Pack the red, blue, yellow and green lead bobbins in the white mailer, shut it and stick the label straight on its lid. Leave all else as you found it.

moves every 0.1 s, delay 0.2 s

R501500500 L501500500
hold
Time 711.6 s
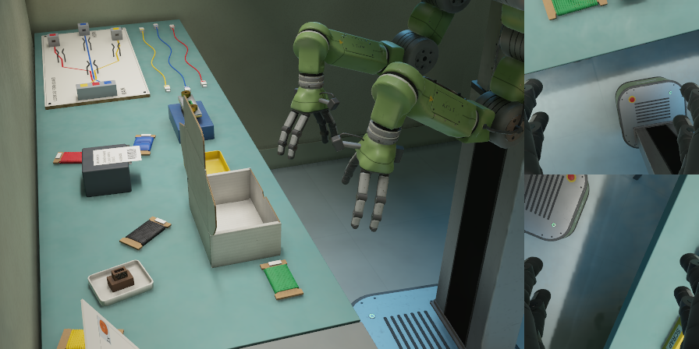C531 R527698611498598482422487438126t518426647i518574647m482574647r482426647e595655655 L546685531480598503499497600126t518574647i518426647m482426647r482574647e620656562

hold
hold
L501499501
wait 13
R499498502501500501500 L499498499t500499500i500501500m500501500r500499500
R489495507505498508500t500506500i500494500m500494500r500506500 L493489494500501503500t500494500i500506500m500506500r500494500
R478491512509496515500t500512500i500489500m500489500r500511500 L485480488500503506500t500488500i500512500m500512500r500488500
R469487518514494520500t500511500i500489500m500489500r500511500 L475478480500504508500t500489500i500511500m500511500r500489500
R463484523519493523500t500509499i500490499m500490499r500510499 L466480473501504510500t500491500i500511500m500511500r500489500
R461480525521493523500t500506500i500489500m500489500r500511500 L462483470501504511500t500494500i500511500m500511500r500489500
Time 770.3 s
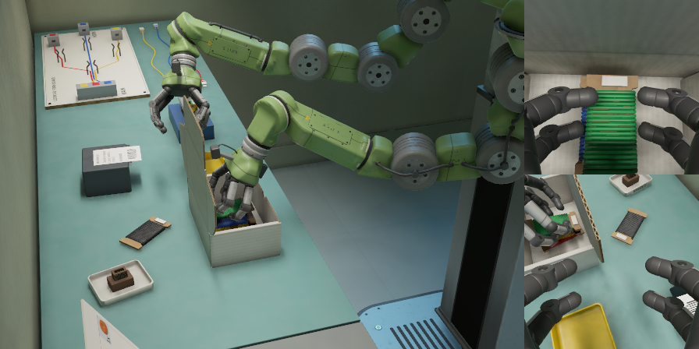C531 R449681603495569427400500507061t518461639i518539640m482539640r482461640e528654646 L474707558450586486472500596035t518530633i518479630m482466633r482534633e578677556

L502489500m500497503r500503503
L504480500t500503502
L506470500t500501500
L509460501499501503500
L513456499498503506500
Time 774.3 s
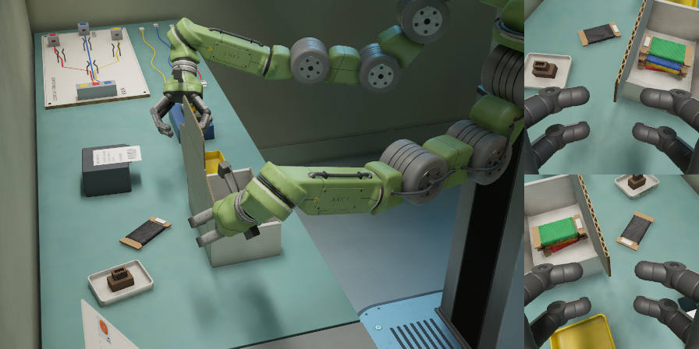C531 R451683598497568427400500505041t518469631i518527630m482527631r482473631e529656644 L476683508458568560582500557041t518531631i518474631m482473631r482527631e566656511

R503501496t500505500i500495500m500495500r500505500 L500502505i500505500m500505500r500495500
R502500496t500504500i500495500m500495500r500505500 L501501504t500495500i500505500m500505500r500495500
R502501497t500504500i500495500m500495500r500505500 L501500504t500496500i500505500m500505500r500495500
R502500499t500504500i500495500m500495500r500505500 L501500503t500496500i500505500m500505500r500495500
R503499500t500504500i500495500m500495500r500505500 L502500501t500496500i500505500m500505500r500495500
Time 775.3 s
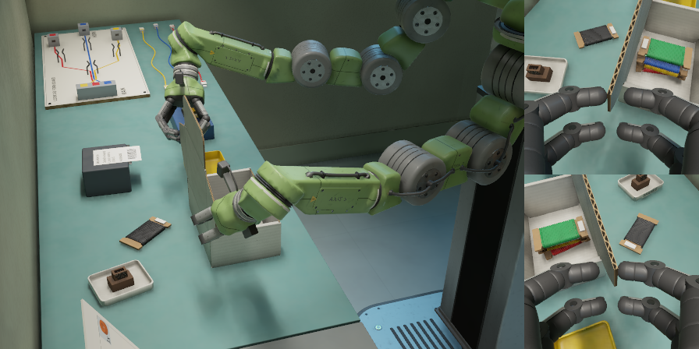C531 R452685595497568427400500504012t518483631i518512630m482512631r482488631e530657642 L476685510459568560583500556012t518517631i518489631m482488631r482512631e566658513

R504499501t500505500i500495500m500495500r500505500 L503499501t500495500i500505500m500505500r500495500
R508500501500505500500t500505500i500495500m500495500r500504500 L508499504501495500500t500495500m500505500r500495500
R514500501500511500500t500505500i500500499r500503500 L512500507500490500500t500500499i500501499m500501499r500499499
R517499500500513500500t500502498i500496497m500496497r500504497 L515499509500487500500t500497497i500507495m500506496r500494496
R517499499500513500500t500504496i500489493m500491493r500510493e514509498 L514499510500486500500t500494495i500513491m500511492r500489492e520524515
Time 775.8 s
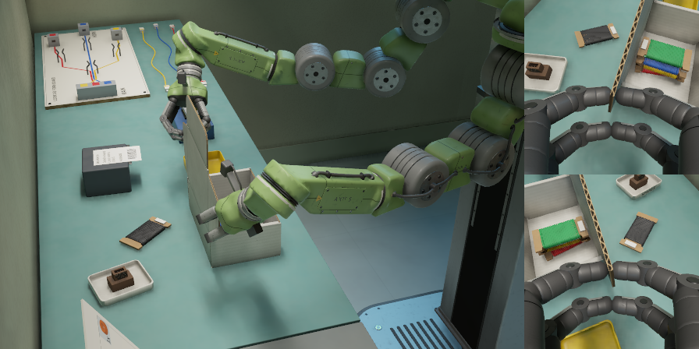C531 R454685595494568427400500509001t518490631i518507631m482507632r482493631e532659642 L478685511456568558580500561001t518510631i518493632m482493631r482507631e568660514

R516499498500514500500t500507493i500483489m500486489r500515489e526520497 L512499509500486500500t500491494i500516489m500514490r500486490e510513508
R515500496500514501500t500508494m500486490 L510500510500487500500
R514499495500514501500t500509494i500484490m500485490r500515490 L510499511500486500500t500491495i500516490m500514491r500486491
R513498495500514500500i500485491 L509498511500486500500i500515491
R512499495500514500500 L507499511500486500500
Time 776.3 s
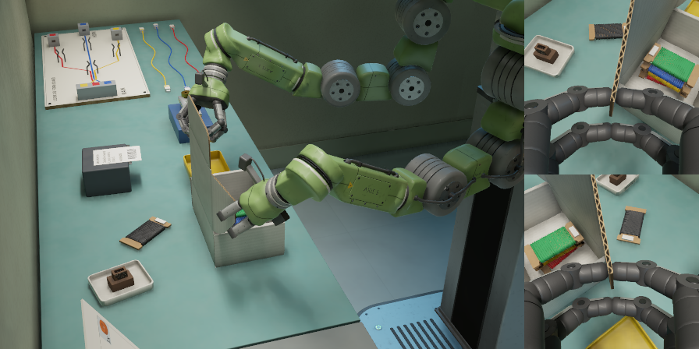C531 R461685595475569432406500534000t518491630i518506630m482506630r482494630e547670642 L484685515443568545562500579000t518510629i518495630m482494630r482506630e580671523

R511499494500514500500 L506499511500486500500
R510499493499514500500 L505500512500486500500
R510500493499514500500 L504500512500486500500
R510500493500514500500 L504500512500487500500
R509500492500514501500 L504501512500487501500
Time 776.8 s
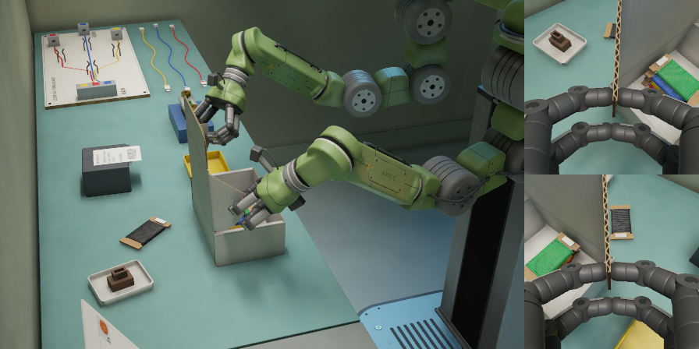C531 R466684592458568440418500558000t518491630i518505629m482506630r482494630e560676639 L487684520433569528539500592000t518509630i518495630m482494630r482506630e589677532

R509501491500513501500 L503501512500486501500
R509501491500513501500 L503501512500486501500
R509501491500514501500 L502501513499487501500
R509502490500514501500 L502502513499487501500
R508502489499513501500 L501502513500487501500
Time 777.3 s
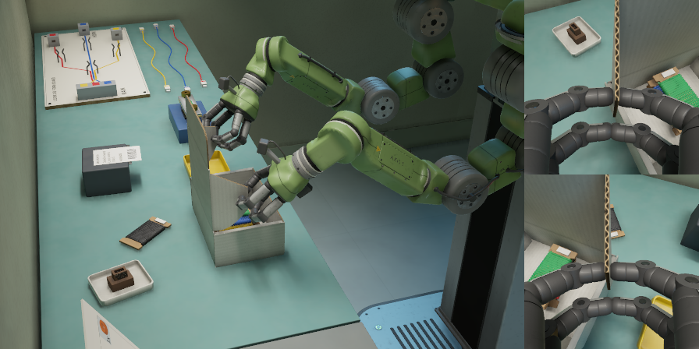C531 R471685589443567453436500577000t518491630i518505629m482506630r482494630e570680637 L489685525427567510513500599000t518509630i518495630m482494630r482506630e597682540

R508502489499513502500 L501503513500487502500
R508504489499513502500 L501504514499487502500
R509505489499513503500 L501505515499487502500
R510508489498512504500 L502508515499488505500
R511511491498510507500 L504512513499490507500
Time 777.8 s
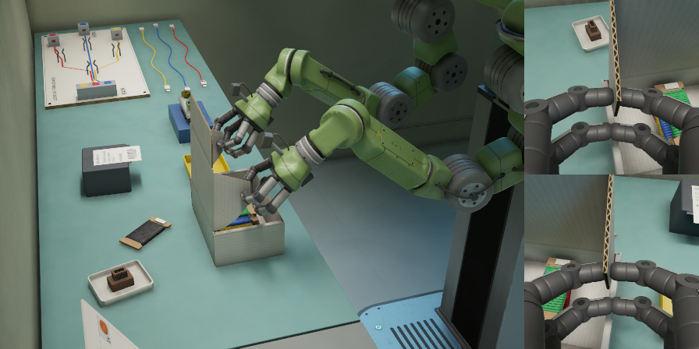C531 R474686585431565468458500591000t518491630i518505630m482506630r482494630e577682635 L490685531425565490488501599000t518510630i518495630m482494630r482506630e602685545

R512516497498504510500 L508517509498496509500
R511520502497498511500 L510520504496502511500
R508520506498494511500 L510520499495506510500
R505517507500493509500 L508517497496507508500
R502511505501495505500 L504511497497505504500
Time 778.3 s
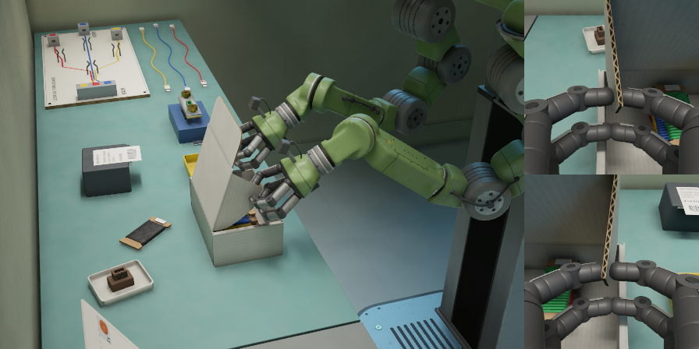C531 R480692583419551472467499594000t518490630i518506630m482506630r482494630e588689639 L493692535416551481478501598000t518510630i518495630m482494630r482506630e614691549

L501506499
R500503500500499500500
R500502499
hold
Lt500493495i500511493m500511493r500489493e498507499
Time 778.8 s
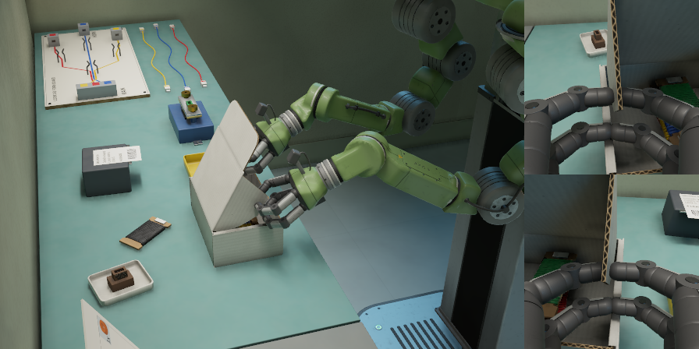C531 R480695585417545467462497592000t518491630i518506629m482506630r482494630e595692643 L495695534412546484483503599000t518510630i518495630m482494630r482506630e621694549

Lt500497498i500504498m500504498r500496498
Lt500501500i500499500m500499500r500501500
Lt500502500
Lt500502500i500498500m500498500r500502500
Lt500503500i500498500m500498500r500502500
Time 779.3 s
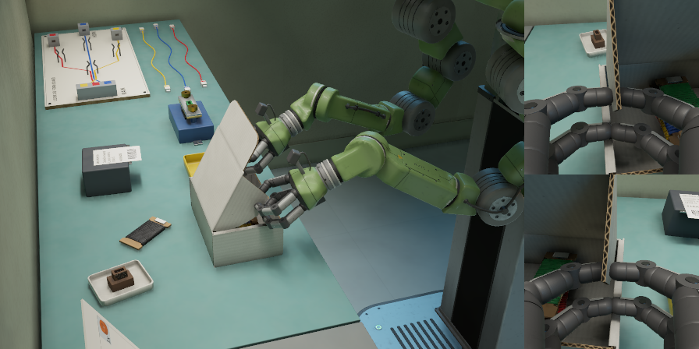C531 R480695585417545467462497592000t518491630i518506629m482506630r482494630e595692643 L495695534413546484484503599001t518511630i518494630m482493630r482507630e621695549

Lt500505500i500493500m500493500r500507500
Lt500510501i500485500m500488500r500512500
Rt500510493i500486492 Lt500514500i500478499m500484500r500516500
Li500483500m500486501r500514501
Li500493500
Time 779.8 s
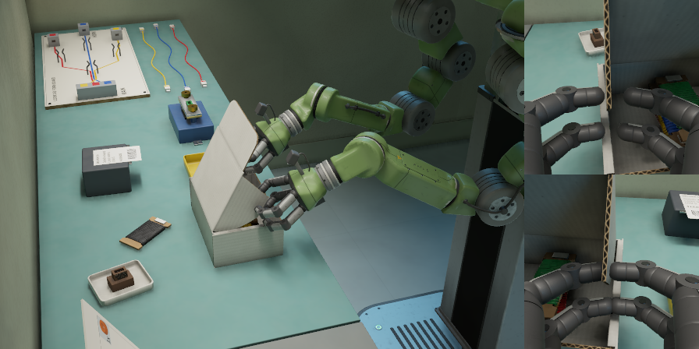C531 R480695585417545467462497592000t518491630i518505629m482506630r482494630e594692643 L495695534413546484484503599021t518519631i518483630m482484630r482516630e621695549

Lt500501500i500500501m500496500
Lr500502500
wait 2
L502499500
L504499501
L508500501
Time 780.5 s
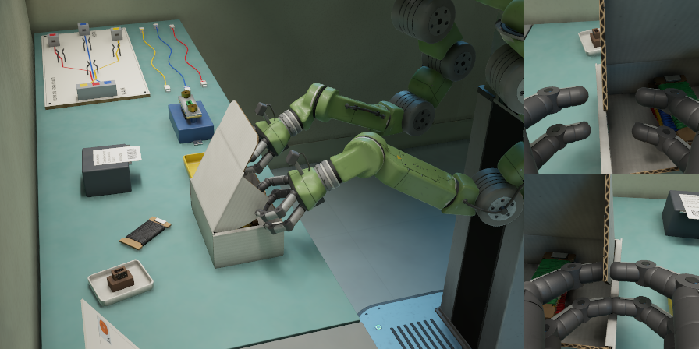C531 R480695585417545467462497592000t518491630i518506630m482506630r482494630e594692643 L495695534413546484484503599039t518527631i518472631m482473631r482527631e621695549

L513499502
R501503499500500501500 L522493504
R500503499500500504500 L529487505499501500500
R500503500499499506500 L529476507495506497500
R500503500498499508500e504502503 L525465509491510493500e502491500
